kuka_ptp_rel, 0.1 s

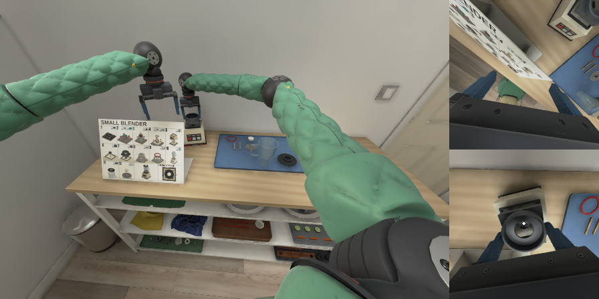R joints 97 27 -101 61 -81 86 -132, 1019 -224 177, 0 0 -100, -27 -96 0, 83. L joints 95 20 -79 90 -86 103 -109, 798 -57 320, 0 0 -100, 0 -100 0, 110. Torso joints 704. Base. Camera 147 -39 596, 71 -34 -62, -42 -91 0

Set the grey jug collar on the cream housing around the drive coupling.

R: PTP_REL {A1 -0.15, A2 -0.02, A3 -0.02, A4 -0.01, A5 -0.06, A6 -0.14, A7 0.01}
R: GRIP(78.9)
